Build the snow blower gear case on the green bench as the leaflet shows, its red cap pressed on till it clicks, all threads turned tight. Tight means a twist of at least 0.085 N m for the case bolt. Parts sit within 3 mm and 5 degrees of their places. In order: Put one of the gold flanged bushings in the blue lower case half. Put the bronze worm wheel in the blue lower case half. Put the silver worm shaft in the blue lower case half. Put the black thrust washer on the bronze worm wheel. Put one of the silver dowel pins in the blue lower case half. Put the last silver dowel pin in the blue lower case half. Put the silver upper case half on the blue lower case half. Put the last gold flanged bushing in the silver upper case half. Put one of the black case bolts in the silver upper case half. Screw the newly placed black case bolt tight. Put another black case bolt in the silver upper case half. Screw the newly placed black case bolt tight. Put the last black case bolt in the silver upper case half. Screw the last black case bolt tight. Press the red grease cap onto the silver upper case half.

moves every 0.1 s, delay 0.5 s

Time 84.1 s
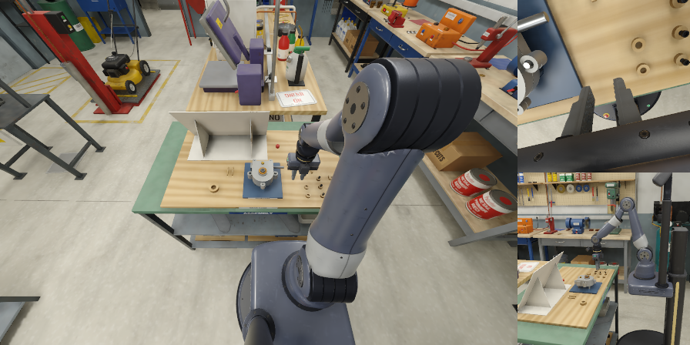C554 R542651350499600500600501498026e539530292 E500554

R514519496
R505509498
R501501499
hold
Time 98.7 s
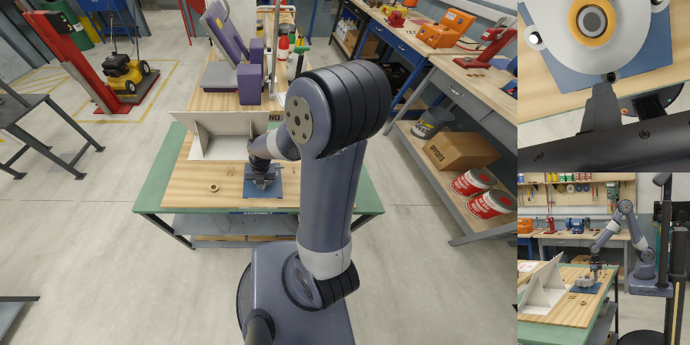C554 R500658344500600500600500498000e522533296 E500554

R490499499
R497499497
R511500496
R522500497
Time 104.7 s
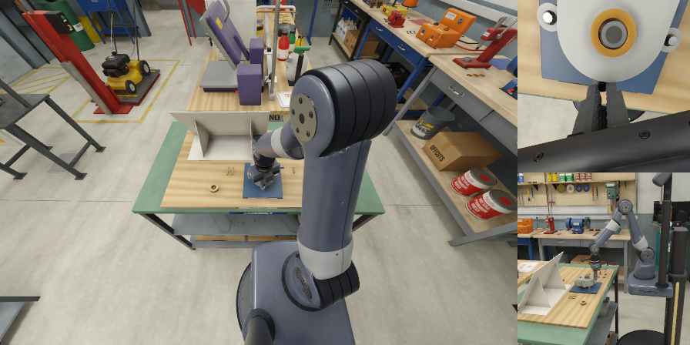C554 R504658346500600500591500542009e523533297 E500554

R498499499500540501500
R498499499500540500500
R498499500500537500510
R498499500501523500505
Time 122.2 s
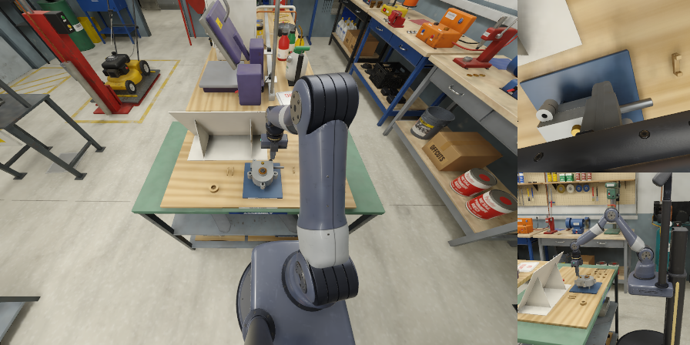C554 R515658384500600500600500498000e526546319 E500554

R508499500
R492499502
R483500501
R487500497
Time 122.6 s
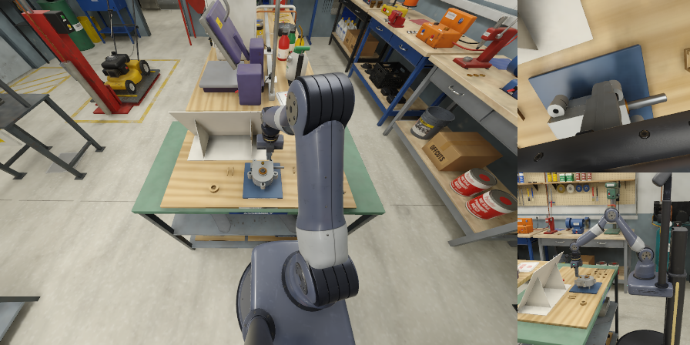C554 R512658383500600501600500498000e526545317 E500554

R496499494
R507499494
R513499496
R513499499
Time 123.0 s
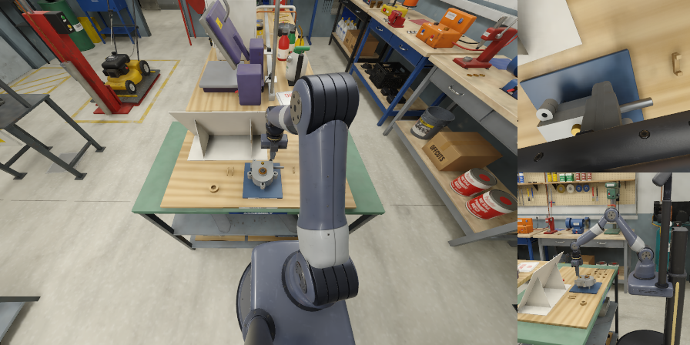C554 R514658384500600500600500498000e526546319 E500554

R507499503
R495499505
R489499505
R492499502
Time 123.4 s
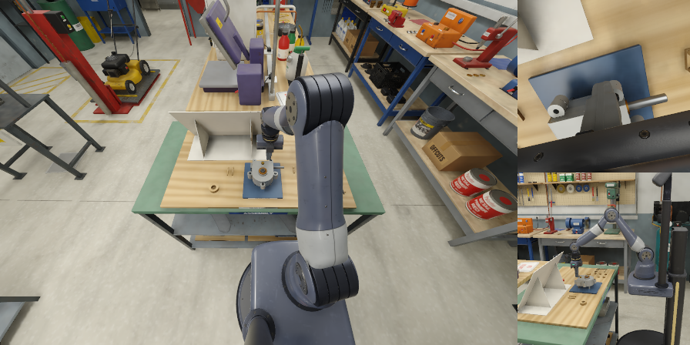C554 R511658383500600501600500498000e525545318 E500554

hold
hold
hold
R500500500500500500514
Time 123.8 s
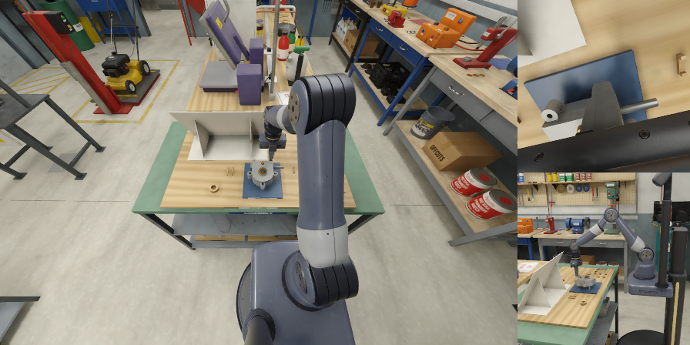C554 R513658385500600500600500498000e526546319 E500554

hold
R501499499
hold
hold
hold
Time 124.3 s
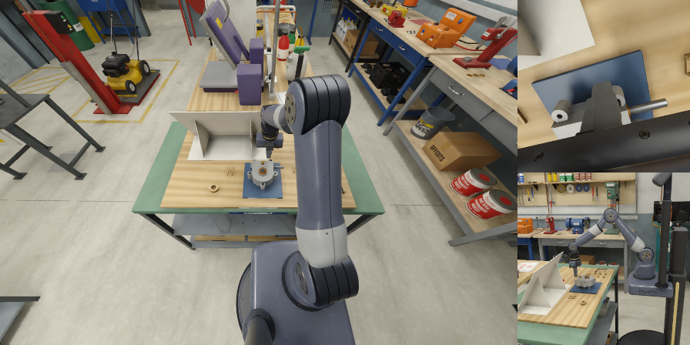C554 R511658386500600500600500498000e525547320 E500554

R503500498
R507500495
R508499493500496500500
R504499490500489500500
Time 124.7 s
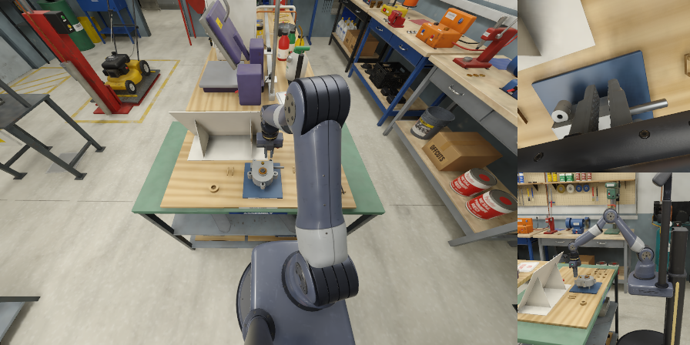C554 R511658386500600500600500498014e525547320 E500554

R500499491500479500500
R498499495500470501500
R500500498500482501486
R502500499500510500500
R503499500500536499500
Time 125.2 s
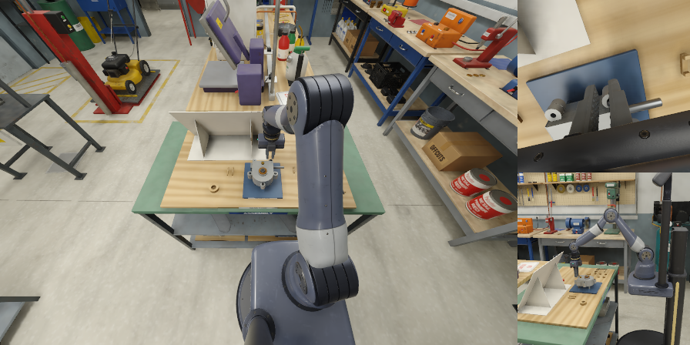C554 R513658384500600500600500500014e526546319 E500554

R504499499500552500500
R504499498501558500500
R504499497500559500500
R502499498500533500510
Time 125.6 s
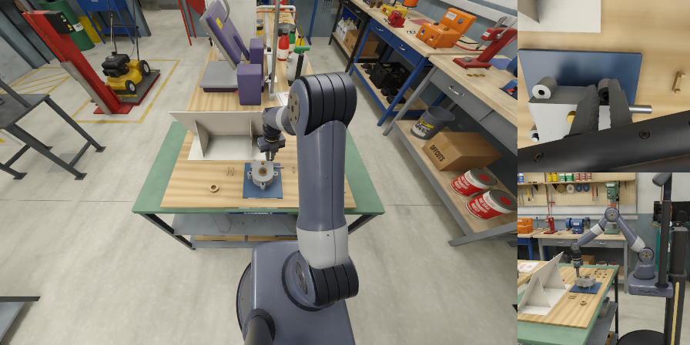C554 R512658382500600500595500531012e526545318 E500554

R499499500500485500505
R497499500500452500500
R497499500500441500500
R497499500500440500500
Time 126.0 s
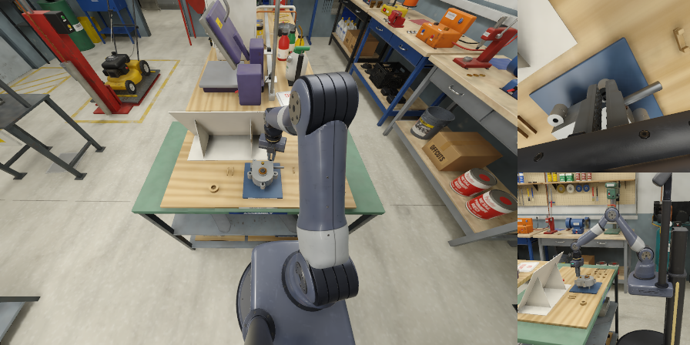C554 R514658382500600500593500464009e526545317 E500554

R496500499500440500500
R498500498500467500486
R502499499500515500500
R504499499500548500500
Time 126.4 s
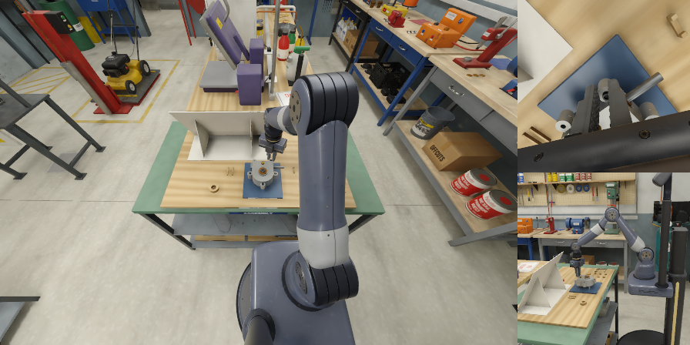C554 R513658382500600500595500468014e526545317 E500554

R505499499500559500500
R505499498500560500500
R504499497500561500500
R502499497500534500510
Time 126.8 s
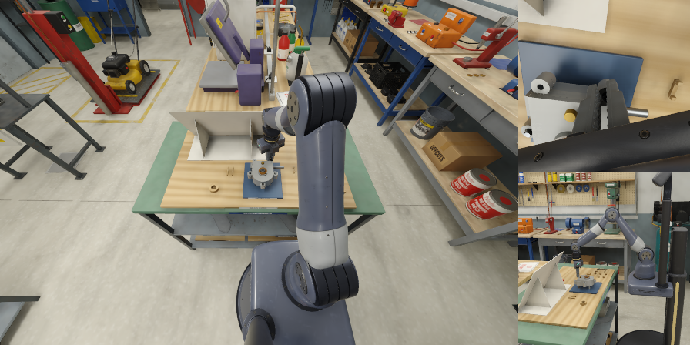C554 R512658382500600501591499541009e525545317 E500554

R499499499500485500505
R497499500500452501500
R497499500500442501500
R496499500500440500500
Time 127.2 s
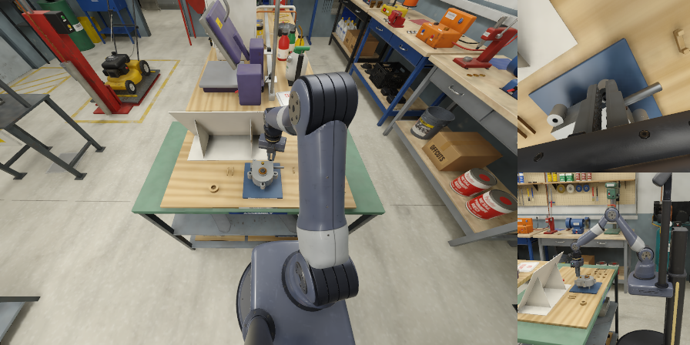C554 R514658382500600500594500465009e526545317 E500554

R496499499500441500500
R498499499500466500487
R502499499500514500500
R504500500500548500500
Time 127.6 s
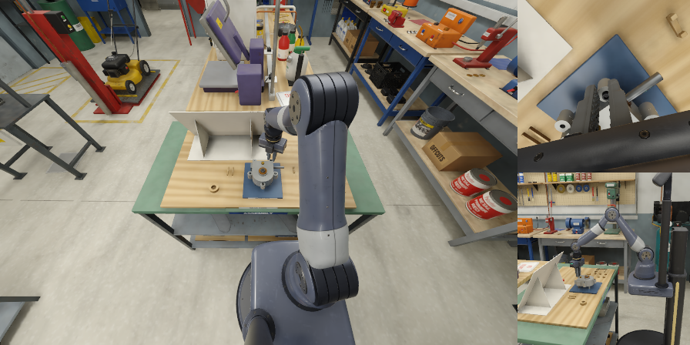C554 R514658382500600500595500468014e526545317 E500554

R505500499500559500500
R505500498500560500500
R504500497500559500500
R502500497500533500510
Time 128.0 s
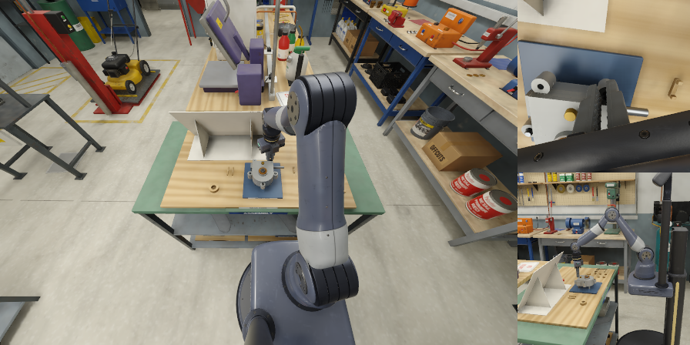C554 R512658382500600500591500541009e526545317 E500554

R497500495499486500508
R493500497499452500500
R494499497499440500500
R496499499499439501500
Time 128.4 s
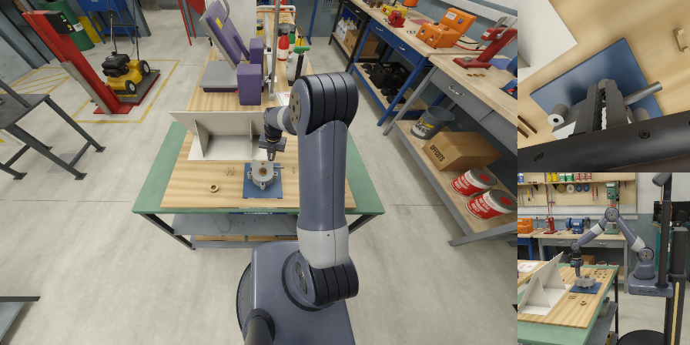C554 R514658382500600500593500464008e526545317 E500554

R497499499499441501500
R499499499500468500487
R502499500501515500500
R503499500500548500500
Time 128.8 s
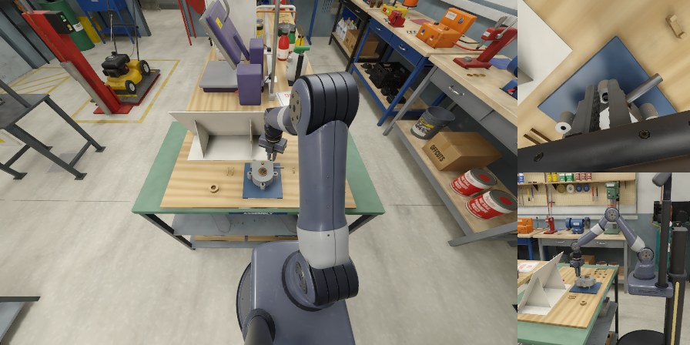C554 R514658382500600501590500457013e526545317 E500554

R505500499500559500500
R505500497500560500500
R504500497500561500500
R502500496500533500510
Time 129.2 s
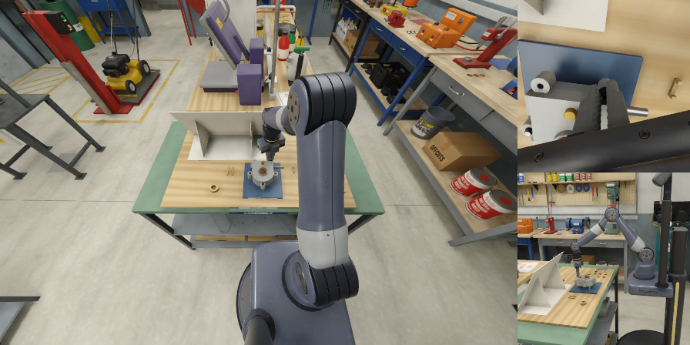C554 R512658382500600500591500541009e526545317 E500554

R497500495499485500509
R493500497499452500500
R494500495498441500500
R496499499499439501500
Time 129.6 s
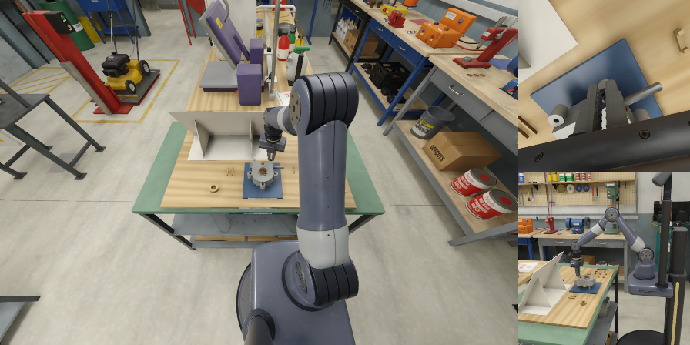C554 R514658382500600501593500464008e526545317 E500554

R497499499499439501500
R499499499500467500486
R502499500500515500500
R504499500500548500500
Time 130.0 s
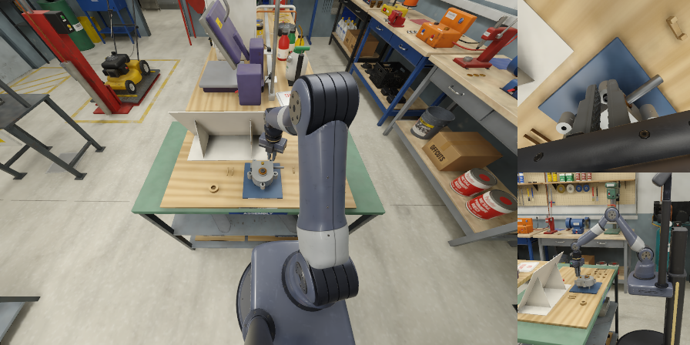C555 R514658382501600501590500457011e526545317 E500554

R505499499500558500500
R505499497500561500500
R504500497500560499500
R502500496500533499510
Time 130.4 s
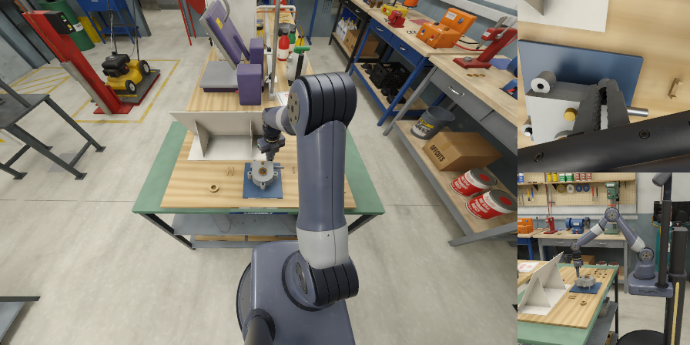C554 R512658382500600500591500541009e526545317 E500554

R497500495499485501509
R494500496498452501500
R495500497499440500500
R496499500499440500500
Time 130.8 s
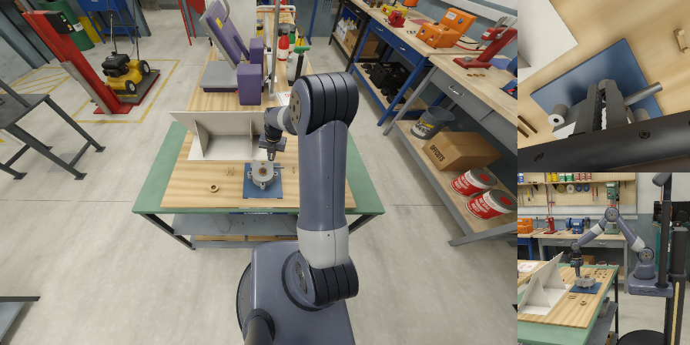C554 R514658382500600500593501464008e527545317 E500554

R497499499499441500500
R498499499500467501486
R502499500500515500500
R504499500500548500500
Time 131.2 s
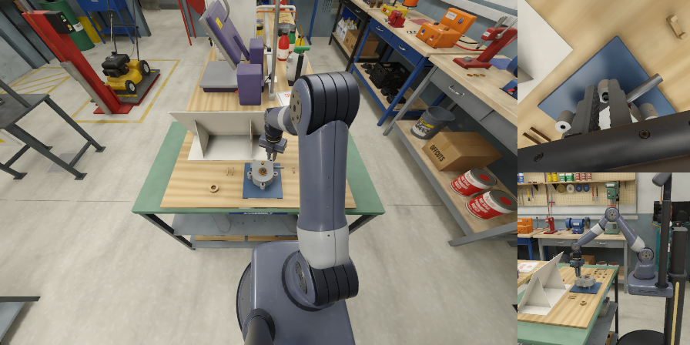C554 R514658382500600501595500468014e526545317 E500554

R504499500501558500500
R504499498501546500500
R502499498500523500500
hold
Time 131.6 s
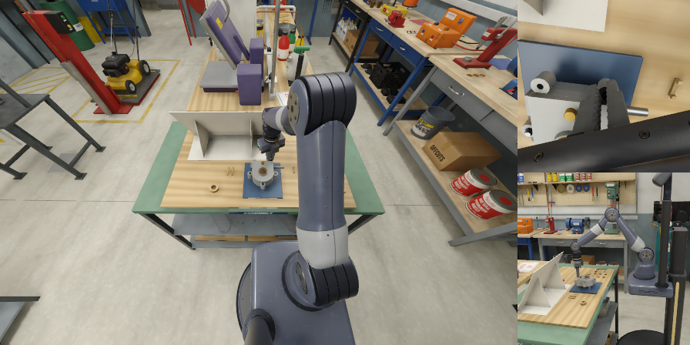C554 R512658382500600500591500541010e526545317 E500554

hold
R502500497500525500500
R503500496500541500510
R499500496499510500507
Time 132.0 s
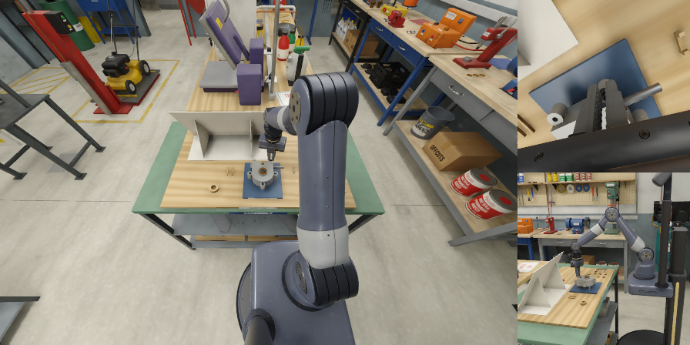C554 R513658382500600501596500471008e526545317 E500554

R494500497499465500500
R495499499499445500500
R497499500499441501500
R497499499500440501500
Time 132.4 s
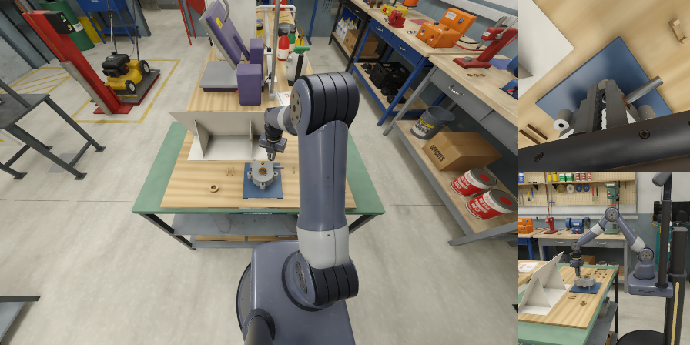C554 R514658383500600501589501454007e527545317 E500554

R497499499500448500486
R500499499500489500500
R502499500500534500500
R504499500500556500500
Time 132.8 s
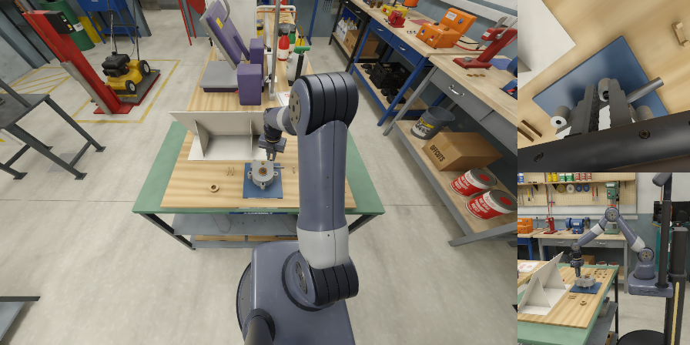C554 R513658382501600500598500479014e526545317 E500554

R505499498500560500500
R504499497500560500500
R504500496500552500510
R499500495499511500508
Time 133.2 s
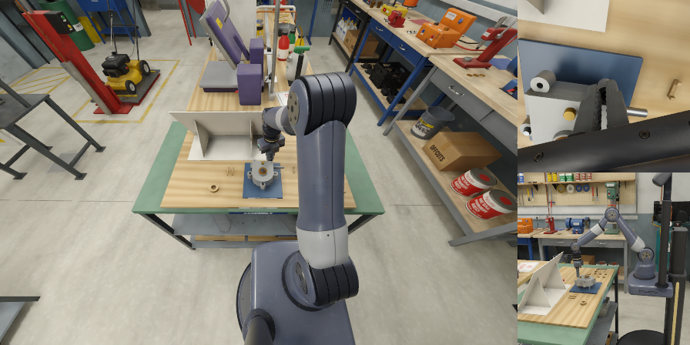C554 R512658382500600500593500537009e526545317 E500554

R496500497499466500500
R496500500499444500500
R497499500500441501500
R497499500500449501500
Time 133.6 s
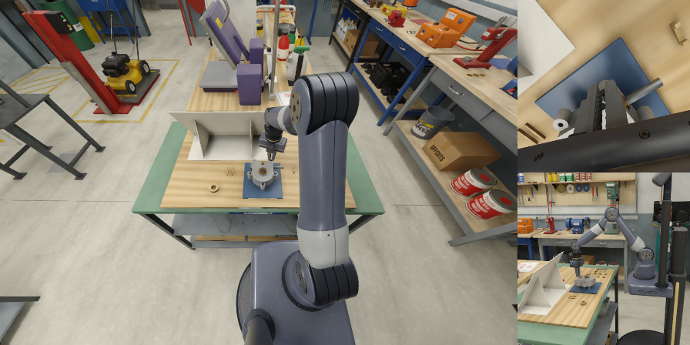C554 R514658383500600501589500454005e526545317 E500554

R498499499500461500500
R500499498500485500500
R502498498500506500487
R502499499500509500500
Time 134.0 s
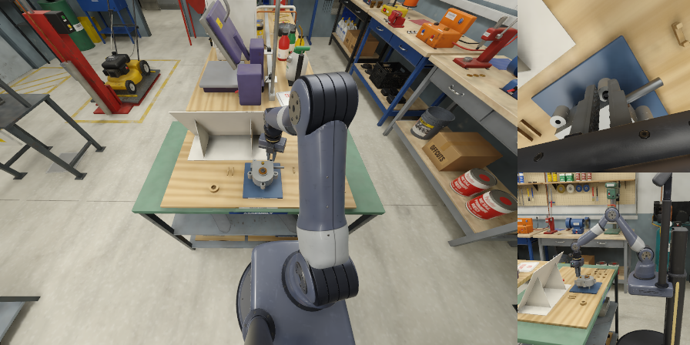C554 R513658382500600500598500480013e526545318 E500554

R501499499
hold
R501499499500503500500
R501499499500514500500
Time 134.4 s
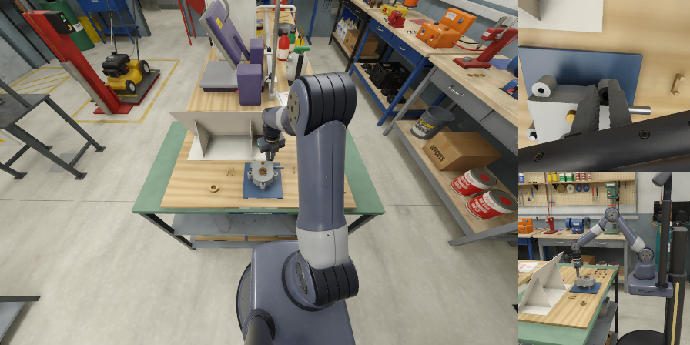C554 R512658382500600500594500533013e526545317 E500554

R502499499500526500500
R502499499501531500500
R502499499501533500500
R502499498500533500500
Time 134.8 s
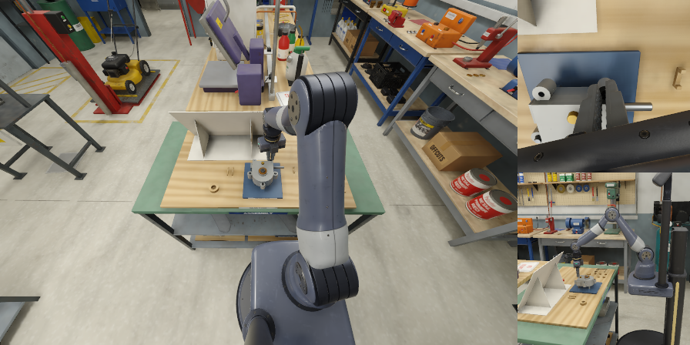C554 R512658382500600500597500526008e526545317 E500554

R502499498499531500510
R501499498500520500506
hold
R501499499500501500500
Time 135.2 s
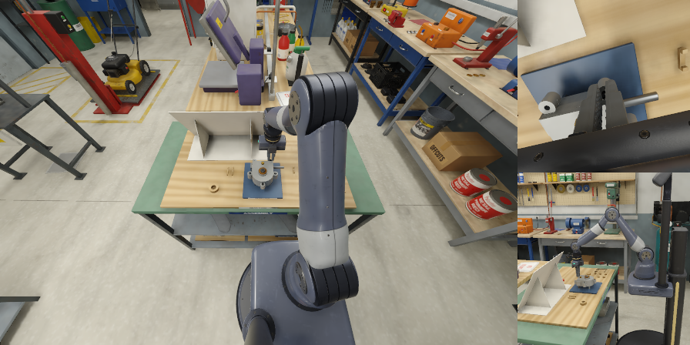C554 R513658382500600500600500494008e526545317 E500554

R501500499
hold
hold
hold
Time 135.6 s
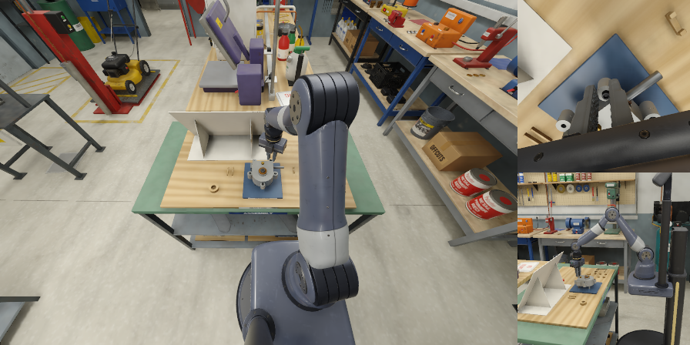C554 R514658382500600500589500455014e526545317 E500554

R502485498
R507473497500498500500
R523476493500494500500
R540488488500491500512
R549497486500489500500
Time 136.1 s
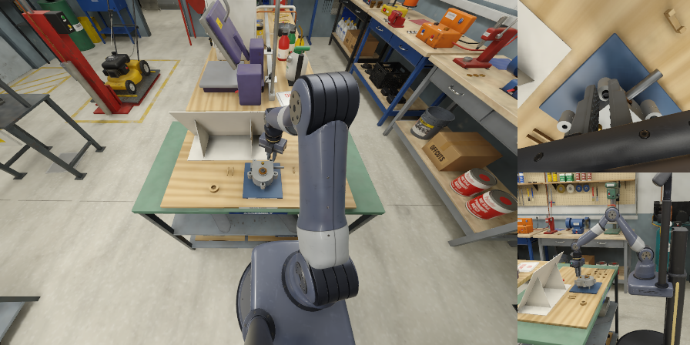C554 R514658382500600500589500454014e526545317 E500554

R549504486500489500500
R549509486500489500500
R549510486500489500500
R549510486500488500500
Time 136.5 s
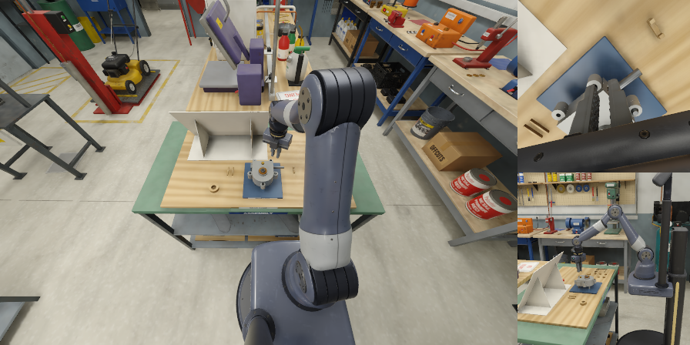C554 R521650380500600500591500459014e529541313 E500554

R549511486500488500500
R547515486500489499500
R544519487500490499500
R532522490500493500500
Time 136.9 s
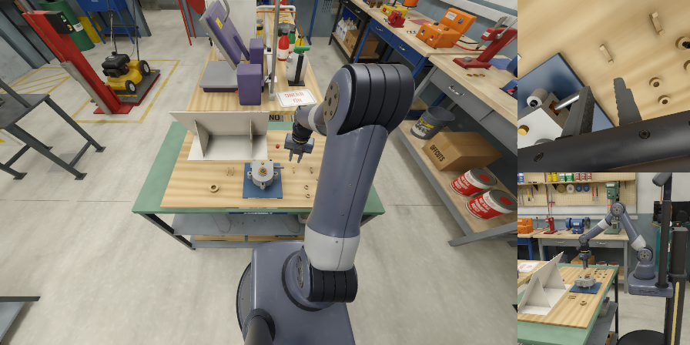C554 R542652374500600500597500475026e538538309 E500554

R521522494500495500500
R509514497
hold
hold
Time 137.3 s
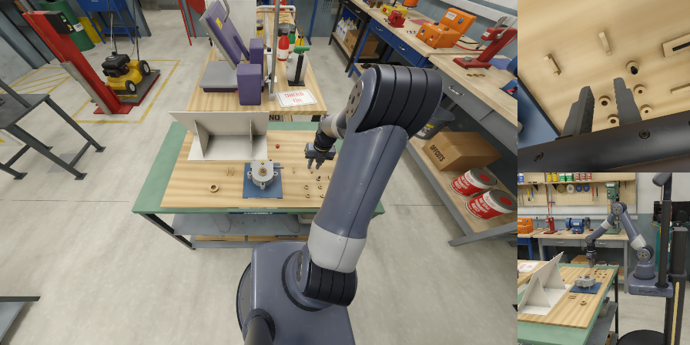C554 R563658368500600501600500492026e548539309 E500554

hold
R500499500
hold
R499499500
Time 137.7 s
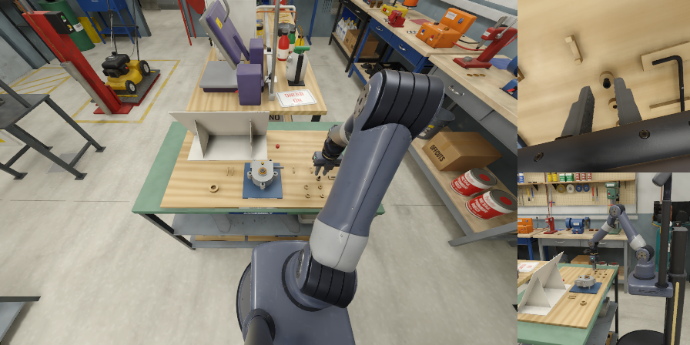C554 R570666366500600500600500498026e554542312 E500554

hold
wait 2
R502510501
R503519501500500500474
R503514501
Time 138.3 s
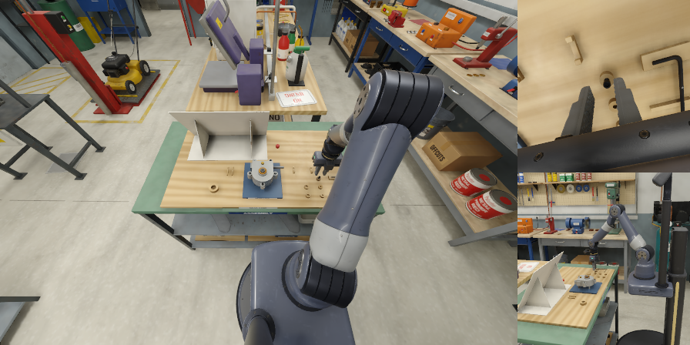C554 R570666366500600500600500498026e554542312 E500554

hold
R500500499
hold
hold
hold
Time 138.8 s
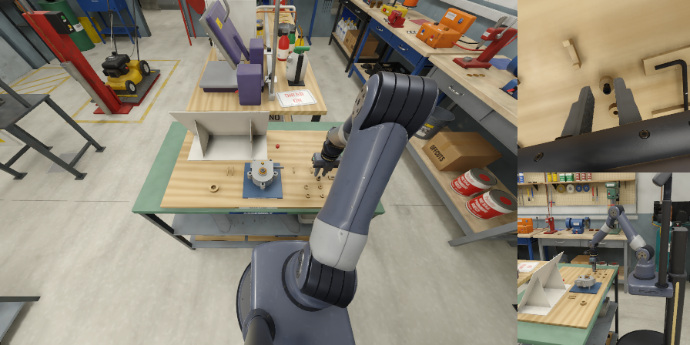C554 R571670366500600500600500498026e555545315 E500554

hold
R499486499
R495471500
R481466503
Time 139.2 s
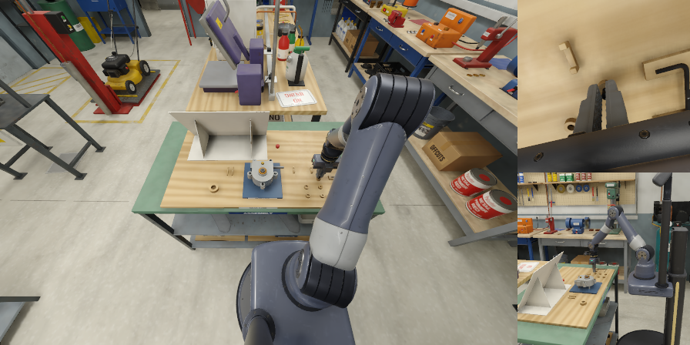C554 R571671367500600500600500498008e555545316 E500554

R465470506
R455476508
R451482509
R450487509
R449488510
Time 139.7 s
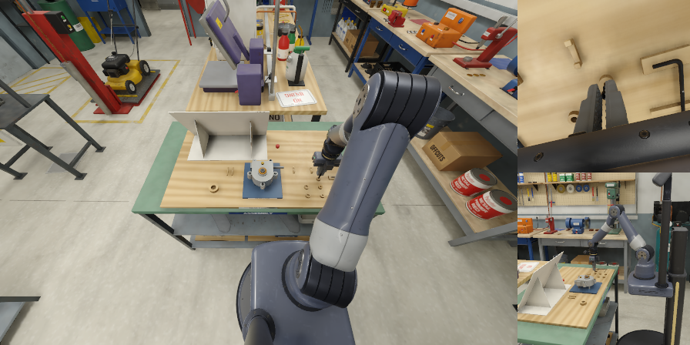C554 R570665367500600500600500498008e553542312 E500554

R450488510
R450488510
R450489509
R450489510
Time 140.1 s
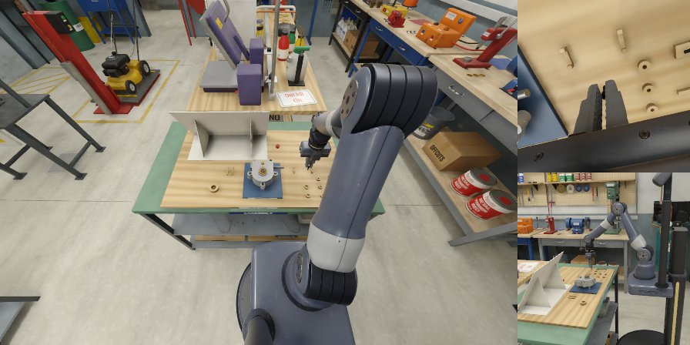C554 R552654370500600500600500498008e544538308 E500554

R450489510
R449491510
R451498509
R455506509
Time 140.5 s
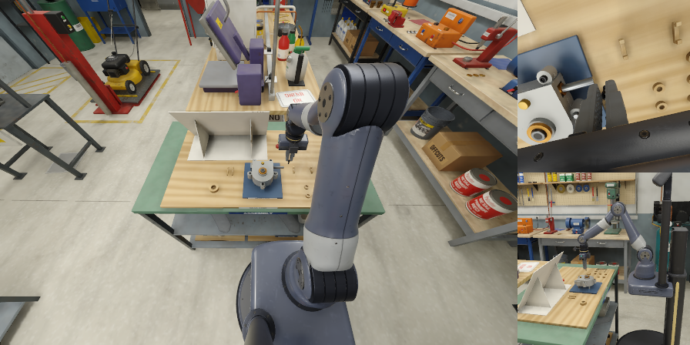C554 R530649375500600500600500498008e534537308 E500554

R471516506
R488523502
R498516500
hold
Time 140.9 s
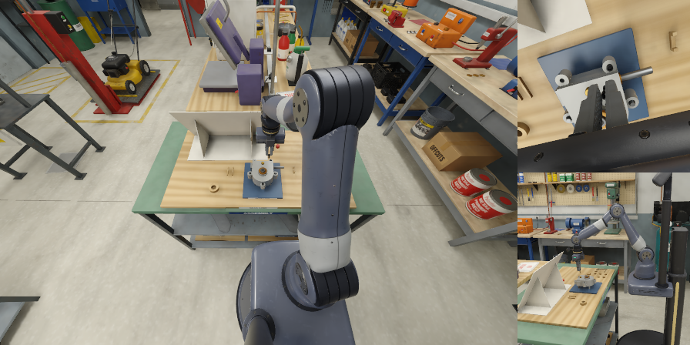C554 R507645380500600500600500498008e525540310 E500554

R501499499
hold
hold
hold
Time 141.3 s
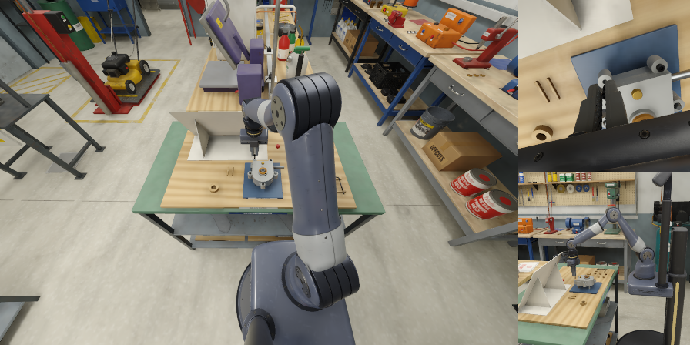C554 R494651382500600500600500498008e518545315 E500554

R502499498
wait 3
R501501499
R501503499
R501504499
